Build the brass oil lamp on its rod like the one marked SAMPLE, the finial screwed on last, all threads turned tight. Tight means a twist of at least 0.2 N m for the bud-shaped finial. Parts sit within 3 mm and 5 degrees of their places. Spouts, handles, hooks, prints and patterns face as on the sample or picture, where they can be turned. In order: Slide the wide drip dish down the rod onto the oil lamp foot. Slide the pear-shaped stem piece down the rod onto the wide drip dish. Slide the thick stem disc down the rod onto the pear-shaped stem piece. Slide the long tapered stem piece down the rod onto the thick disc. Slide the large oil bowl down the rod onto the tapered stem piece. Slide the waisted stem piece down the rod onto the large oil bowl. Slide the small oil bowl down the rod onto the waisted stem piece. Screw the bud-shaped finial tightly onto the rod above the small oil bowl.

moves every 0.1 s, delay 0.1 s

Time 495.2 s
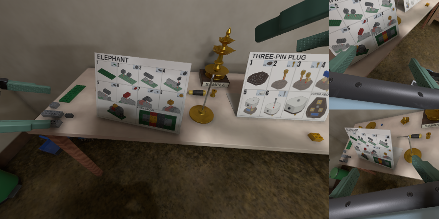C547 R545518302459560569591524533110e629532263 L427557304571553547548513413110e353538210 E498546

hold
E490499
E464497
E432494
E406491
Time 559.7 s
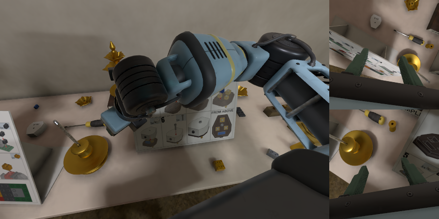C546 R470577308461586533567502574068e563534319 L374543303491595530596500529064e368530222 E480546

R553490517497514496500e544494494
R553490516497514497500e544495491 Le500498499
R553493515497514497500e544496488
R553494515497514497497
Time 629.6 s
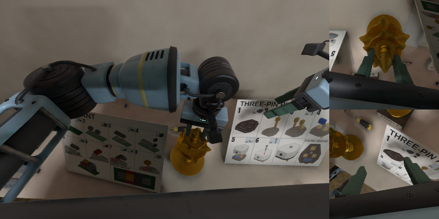C549 R581572312475593528575500566078e643547242 L523594301500600500401500515038e447545299 E497549

L500500500500448500500
L500500500500448500500
L500500500500448500500
L500500500500448500500
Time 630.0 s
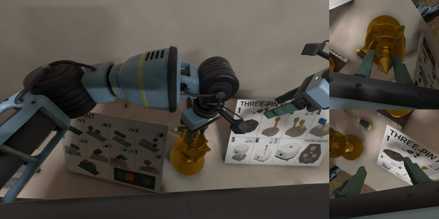C549 R581572312475593528575500566078e643547242 L523594301500600500420500441038e447545299 E497549

L500500500500448500500
L500500500500448500500
L500500500500448500500
L500500500500448500500
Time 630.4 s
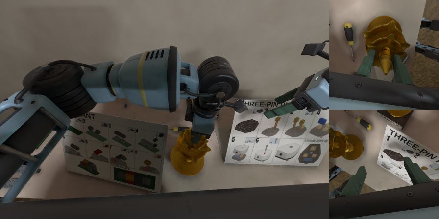C549 R581572312475593528575500566078e643547242 L523594301500600500486500401038e447545299 E497549

L500500500500448500500
L499500500500448500500
L499500500500449500500
L500500500500449500500
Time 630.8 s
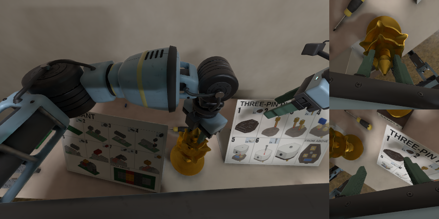C549 R581572312475593528575500566078e643547242 L523594301500600500561500421038e447544299 E497549

L500500500500448501500
L500500500500448501500
L500500500500448500500
L500501500500448500500
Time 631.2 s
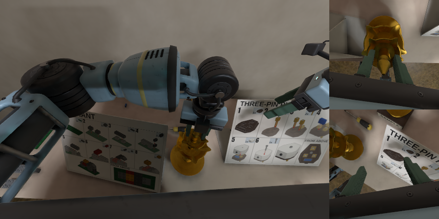C549 R581572312475593528575500566078e643547242 L523594301500600500597500477038e447544299 E497549

L500500500500448500500
L500500500500452500500
L500500500500470500500
hold
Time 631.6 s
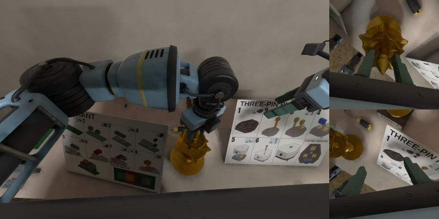C549 R581572312475593528575500566078e643547242 L523594301500600500581500559038e447543299 E497549

hold
L500500500500500500462
hold
hold
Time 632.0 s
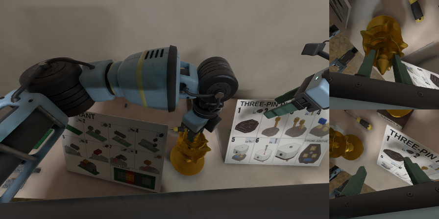C549 R581572312475593528575500566078e643547242 L523594301500600500575500566030e447543299 E497549

hold
L502500501500504500500
L502500501500522500500
L502500501500543499500
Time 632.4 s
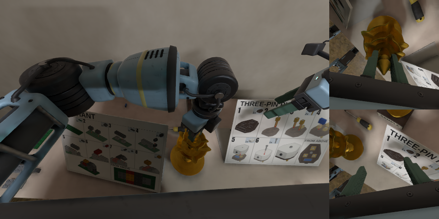C549 R581572312475593528575500566078e644547242 L523594300500600500576500565025e447543299 E497549

L502500501500552499500
L501500501500554500500
L501500501500554500500
L501500501500555499500
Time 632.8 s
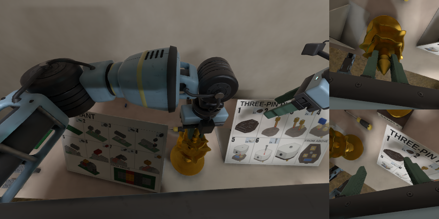C549 R581572312475593528575500566078e644547242 L523594300500600500600500500025e447544299 E497549

L501500501500554499500
L501500501500554500500
L500500501500554500500
L500500501500554499500
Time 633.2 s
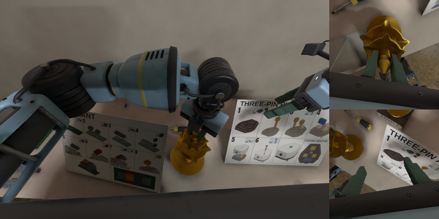C549 R581572312475593528575500566078e643547242 L523594300500600500568500427025e447544299 E497549

L500500501500553499500
L500500502500554500500
L500500502500554500500
L500500502500554500500
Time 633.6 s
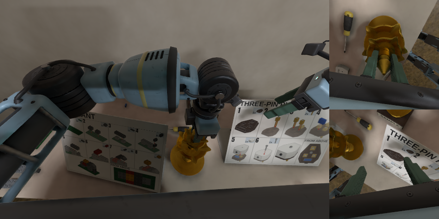C549 R581572312475593528575500566078e643547242 L523594300500600500494500400025e447545299 E497549

L500500502500553500500
L500500503500553500500
L500500503500554500500
L500500503500554500500
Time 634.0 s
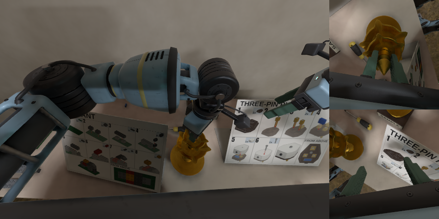C549 R581572312475593528575500566078e643547242 L523594300500600500431500428025e447545299 E497549

L500500503500553500500
L501500503500554500500
L501500503500554499500
L501500503500554499500
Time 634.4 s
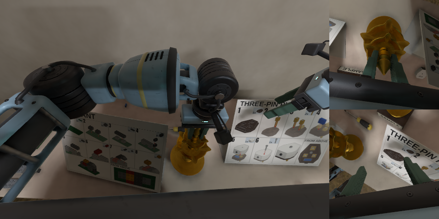C549 R581572312475593528575500566078e644547242 L523594300500600500401500511025e447545299 E497549

L501500503501553499500
L502500503501554499500
L502500503500554499500
L502500503500550499500
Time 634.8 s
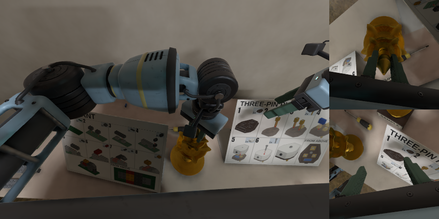C549 R581572312475593528575500566078e644547242 L523594300499600500439500580025e447545299 E497549

L502500503501531499500
L502500502500512499500
hold
hold
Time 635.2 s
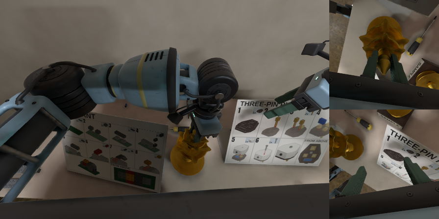C549 R581572312475593528575500566078e644547242 L523594300499600500483500599025e447545299 E497549

L500500501500500500500
hold
hold
hold
L500500500
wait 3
L500500500500499500513
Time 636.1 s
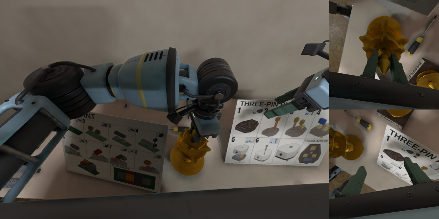C549 R581572312475593528575500566078e643547242 L523594300499600500484500599025e447545299 E497549

L501500501500492499500
L502500502500482499500
L502500502500468500500
L501500501500455500500
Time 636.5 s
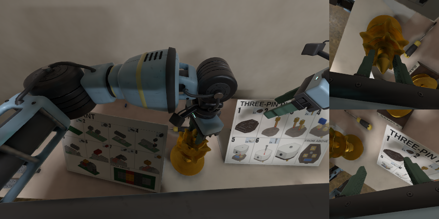C549 R581572312475593528575500566078e643547242 L523594301500600500464500593038e447546299 E497549

L500500500500449500500
L500500499500448500500
L500500500500448500500
L500500500500448500500
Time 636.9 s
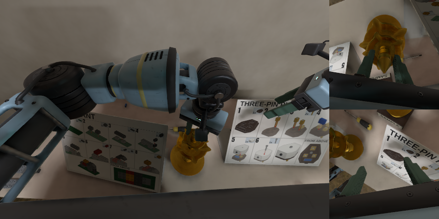C549 R581572312475593528575500566078e643547242 L523594300500600500410500543038e447545299 E497549

L500500500500448500500
L500500500500449500500
L500500500500448500500
L500500500499448500500
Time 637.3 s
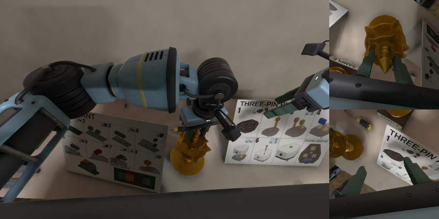C549 R581572312475593528575500566078e643547242 L523594301500600501406500466038e447545299 E497549

L500500500499448500500
L500500500500448500500
L500500500500448500500
L500500500500449500500
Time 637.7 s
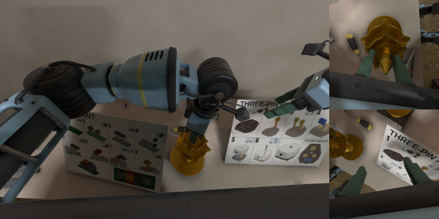C549 R581572312475593528575500566078e643547242 L523594301500600500458500409038e447545299 E497549

L499500500500448500500
L500500500500448500500
L500500500500448500500
L500500500500448501500
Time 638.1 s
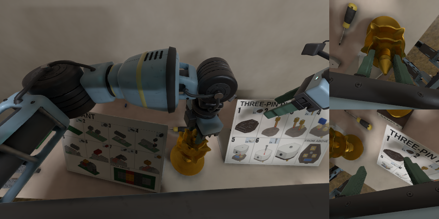C549 R581572312475593528575500566078e643547242 L523594301500600500534500406038e447545299 E497549

L500500500500448501500
L500500500500449500500
L500500500500449500500
L500500500500448500500
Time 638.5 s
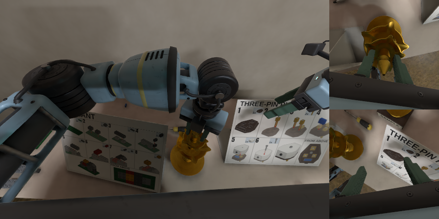C549 R581572312475593528575500566078e643547242 L523594301500600500591500458038e447544299 E497549

L500500500500447500500
L500500500500448500500
L500500500500449500500
L500500500500452500500
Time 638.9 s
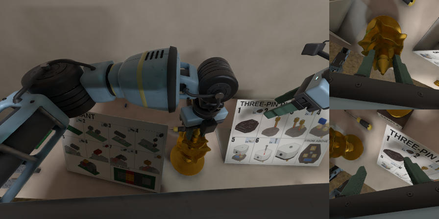C549 R581572312475593528575500566078e643547242 L523594301500600500594500535038e447544299 E497549

L500500500500470500500
L500500500500489500500
hold
L500500500500501500462
